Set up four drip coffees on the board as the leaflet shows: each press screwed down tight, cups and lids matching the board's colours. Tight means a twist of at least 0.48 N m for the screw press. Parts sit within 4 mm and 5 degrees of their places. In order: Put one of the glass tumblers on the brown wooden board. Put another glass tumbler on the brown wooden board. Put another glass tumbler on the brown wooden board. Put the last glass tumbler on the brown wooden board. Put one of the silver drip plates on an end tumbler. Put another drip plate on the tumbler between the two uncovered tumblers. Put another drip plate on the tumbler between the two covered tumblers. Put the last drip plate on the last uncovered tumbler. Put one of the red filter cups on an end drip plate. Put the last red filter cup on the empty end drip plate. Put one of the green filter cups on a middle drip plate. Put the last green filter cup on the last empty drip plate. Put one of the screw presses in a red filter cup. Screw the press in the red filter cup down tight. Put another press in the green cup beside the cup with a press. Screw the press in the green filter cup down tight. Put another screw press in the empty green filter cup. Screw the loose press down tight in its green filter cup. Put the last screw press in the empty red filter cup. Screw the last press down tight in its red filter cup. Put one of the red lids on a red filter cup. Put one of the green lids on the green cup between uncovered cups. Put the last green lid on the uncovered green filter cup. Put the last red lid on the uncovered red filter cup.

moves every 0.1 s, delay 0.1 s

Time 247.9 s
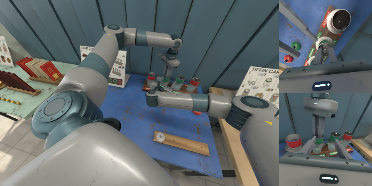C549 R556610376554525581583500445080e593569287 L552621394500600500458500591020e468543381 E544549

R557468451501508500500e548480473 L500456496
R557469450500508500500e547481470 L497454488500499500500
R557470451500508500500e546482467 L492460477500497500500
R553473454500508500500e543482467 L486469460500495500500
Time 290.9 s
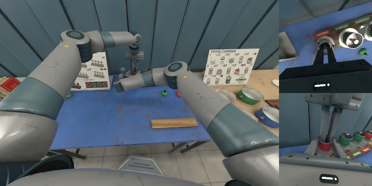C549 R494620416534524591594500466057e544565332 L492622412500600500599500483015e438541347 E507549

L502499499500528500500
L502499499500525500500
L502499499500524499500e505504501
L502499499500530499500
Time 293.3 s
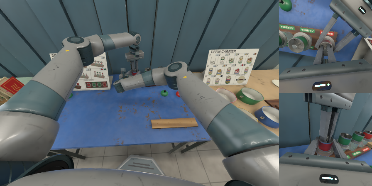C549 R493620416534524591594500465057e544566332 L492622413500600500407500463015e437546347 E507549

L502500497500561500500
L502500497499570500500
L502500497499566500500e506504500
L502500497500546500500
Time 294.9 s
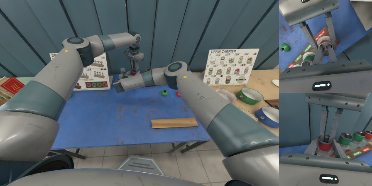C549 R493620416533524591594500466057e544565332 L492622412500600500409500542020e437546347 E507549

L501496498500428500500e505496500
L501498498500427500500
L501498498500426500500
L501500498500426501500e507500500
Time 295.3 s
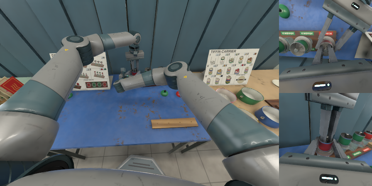C549 R493620416533524591594500466057e544566332 L492621412500600500412500453020e437545347 E507549

L501500498500426500500
L501500499500426500500
L500500499500427500500e505499500
L500500499500443500500
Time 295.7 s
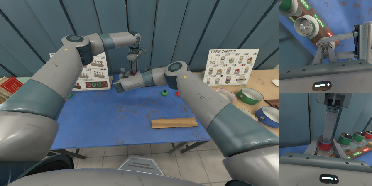C549 R493620416533524591594500466057e544565332 L492622412500600500477500403020e437544347 E507549

L500500499500466501481
hold
hold
L500500498500500500500
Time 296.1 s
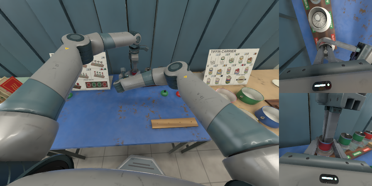C549 R493620416533524591594500466057e544565332 L492622412500600500507500400015e437543347 E507549

L500500498500501500500
L500504498500516500500
L500510498500538500500
L500517497500557500500e505515502
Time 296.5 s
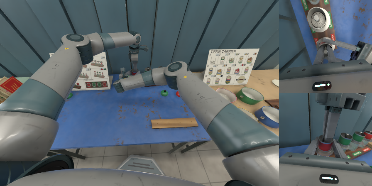C549 R493620416533524591594500466057e544566332 L492622412500600500492500400015e437544348 E507549

L500523497500567500500e503518501
L500528497500569500500e504519502
L500530498500570500500e503523502
L500531498500566500500e502521502
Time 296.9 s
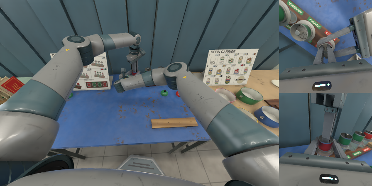C549 R493620418533524591594500466057e544567334 L492622413500600500425500434015e438546349 E507549

L500532499499561500500
L500531499499554500500
L501531499500548500500
L501531499500542500500
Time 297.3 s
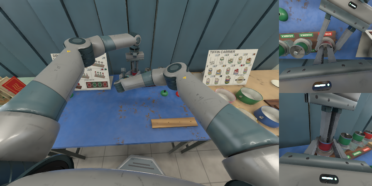C549 R494620418534524591594500465057e543567334 L492622414500600500401500485015e438547350 E507549

L501531499500536500500
L501531499499526500500
Re505497501 L500531499500517500500e501514500
hold
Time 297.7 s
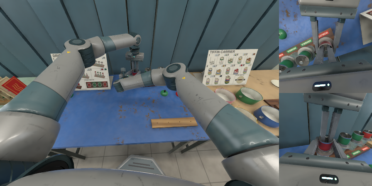C549 R494620418535524590593500464057e543567334 L492622413500600500402500519015e438548350 E507549

hold
hold
L501522500
L501513501
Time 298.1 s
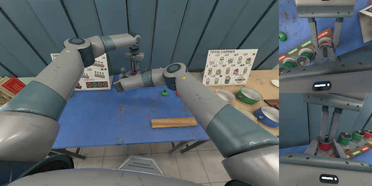C549 R494620418535524591593500464057e543567334 L492622413500600500403500523015e438547350 E507549

L501507501
L502501502
L502500501
R499499498501498500522 L502500500500502500510
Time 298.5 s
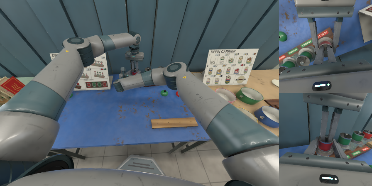C549 R494620417535524591593500464057e543566333 L492622412500600500403500523015e437547348 E507549

L502500500501502500505
hold
hold
R501498498500499500500 L501499498
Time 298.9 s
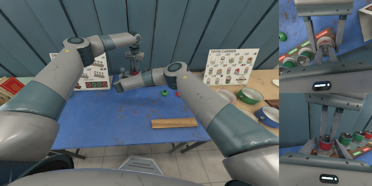C549 R493620416534524591594500465079e543566332 L492622412500600500403500524020e437547347 E507549

L501494498
R500499498 L501485498
R498498493 L501469499
R496496485 L499456498e505477499
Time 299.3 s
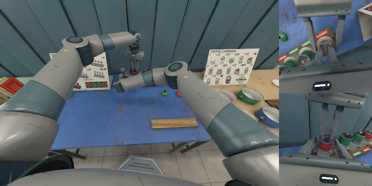C549 R493620416533524591594500466079e544565332 L492618412500600500403500525020e436544347 E507549

R491492473 L491451495500499500500
R488490464e495496500 L479453492501497500500
R488490464e494496499 L459464486501495500500
R491492471500500500460e494497500 L440476482502492500516
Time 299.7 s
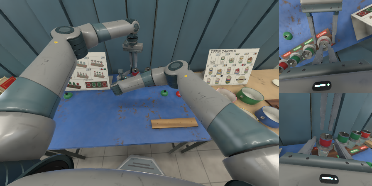C549 R490617407532524592594500466079e543564332 L488604411500600501403500523020e433537346 E507549

R499496479499501500460e501498500 L426489477503491499500
R509500483496501501477e511498502 L420499475503490499500
R524503480492501503500e529496504 L418505474503489499500
R539506474488500505500e547493506 L418509474503489500500
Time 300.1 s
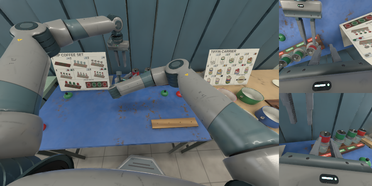C549 R490616400533526591594500466035e544563332 L465601404501600505401500513036e409533340 E507549

R554509466484500506500e566492505 L419513474503489500500
R564510462480500507500e577491502 L420516474503490500500
R571512461478501508500e585490497 L419518474502490500500
R574513463476501509500e590491490 L420520474502490500500e443516456
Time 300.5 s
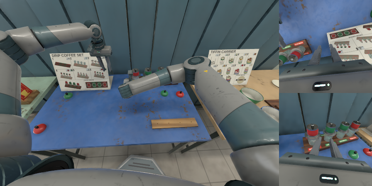C549 R507620390530545584594500467035e563560334 L437605396500600509400500500036e383535328 E507549

R576513468476501509500e593491483 L419520475503490501500e447515454
R578512472476501509500e594490475 L420521475503490501500e452514454
R579513476476500509500e592491468 L420523475503490501500e456517453
R580513480475500509500e590491461 L421524475503490501500e459518450
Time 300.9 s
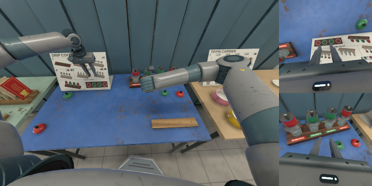C549 R535625379524571566594500466035e601556328 L407614387499599513401500488036e360541307 E507549

R579513485475500509500e582491457 L421525475503490501500e464518451
R580513490476500509500e573492455 L421526475503490501500e468516451
R579512495477501509500e562493456 L421528475503490501500
R578513499477501508500 L423529476503490501500
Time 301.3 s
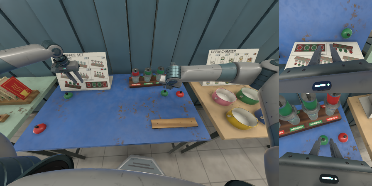C549 R558629376517587547594500467035e622553317 L384621380497599516403500478036e351546294 E507549

R570512503480500508500 L428529478503490501500
R561512505483500507500 L436528480503491501500
R545511505488500505500 L452524485
R530509503492500503500 L468519489502496502500
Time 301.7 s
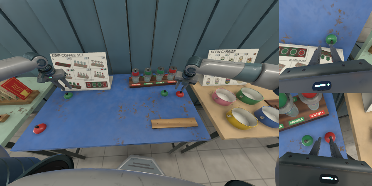C549 R583633377508597524594500466035e638553304 L358632372494598519406501466036e342551278 E507549

R515506501496500501500 L484511494
R507503500
hold
R501499499500500500500
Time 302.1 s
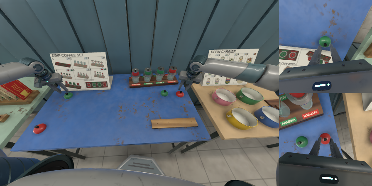C549 R586635378507598520594500466035e639554303 L354636371493598519406500465036e342552276 E507549

R501499499
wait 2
R501505500
R501510501
R501517501e494507506
R501520501
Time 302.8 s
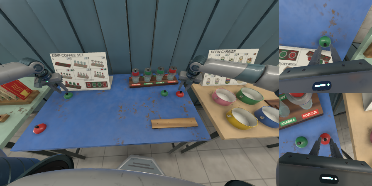C549 R587637378507598520594500466035e639555303 L354636371492598519406500465036e342552276 E507549

R501519499
R500515499
R500509499
R500504499500500500464
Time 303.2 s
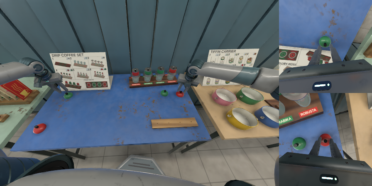C549 R587643378507598520594500466035e638557304 L354635371492598519406500465036e342552275 E507549

hold
hold
hold
R501498499
R501494499
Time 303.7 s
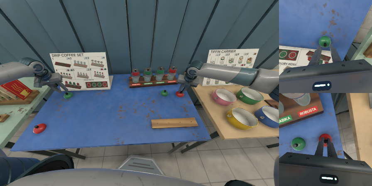C549 R586644379507598520594500466014e638558304 L354635371492598519406500465036e342552276 E507549

R501486499
R500470502
R499455506
R496442515e491472509
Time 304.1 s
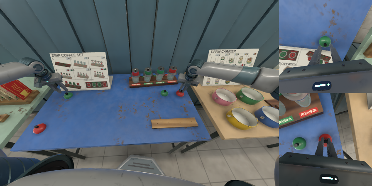C549 R586640379507598520594500466013e638556304 L354635371492598519406500465036e342552275 E507549

R493435525e483469516
R490434536e474466522
R488437544
R486443551
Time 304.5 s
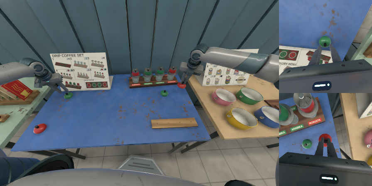C549 R584618388507598520594500466013e631544310 L354636371492598519406500465036e342552276 E507549

R485448556
R484455560
R483465561
R485478556
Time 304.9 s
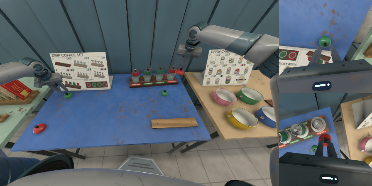C549 R579601407507598519594500466013e613537321 L354635371492598519406500465036e342552275 E507549

R488491546
R493503531
R497510518
R500511508
